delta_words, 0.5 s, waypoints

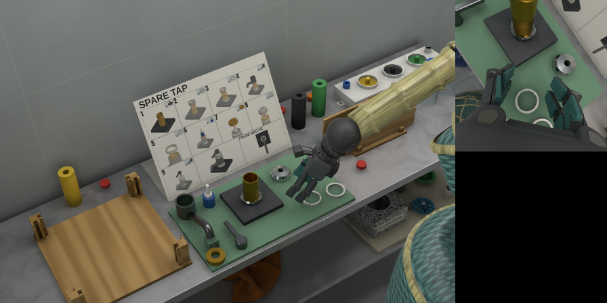R 126 1321 1298, -44 89 15, 32 0 95, 70. Camera 1390, -4 67 74, 100 5 0

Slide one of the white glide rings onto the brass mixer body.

R right 21 down 9 cw 3 tipright 1
